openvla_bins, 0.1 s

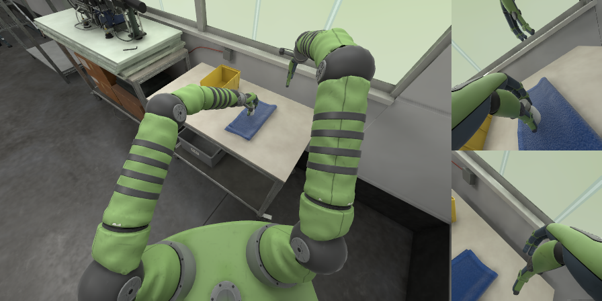R 332 -369 904, 0 57 82, 35 -77 53, 64, tips 15 1 145, 23 80 143, 6 80 144. L 142 -227 979, 18 35 92, -58 79 -19, 33, tips 15 -19 147, 23 -67 144, 6 -68 144. Camera 1520, 0 -57 -82

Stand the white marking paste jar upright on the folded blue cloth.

128 128 128 128 128 128 139 128 128 128 128 128 128 128 128 128 129 128 128 128 128 128 41 128 128 128 128 128 128 128 128 128
